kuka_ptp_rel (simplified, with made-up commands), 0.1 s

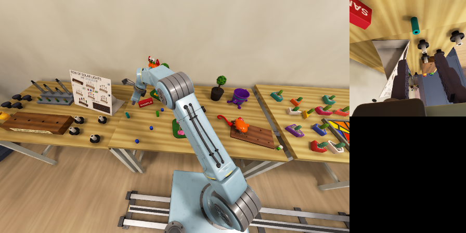R joints -41 50 -4 66 20 58 91, 556 502 175, -1 50 -87, -100 -4 -1, 36. Torso joints 510. Base. Camera 16 192 692, 63 6 -78, 10 -100 0

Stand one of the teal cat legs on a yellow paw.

PTP_REL {A1 -1.49, A2 3.33, A3 -0.92, A4 -4.95, A5 -0.62, A6 0.91, A7 2.42}
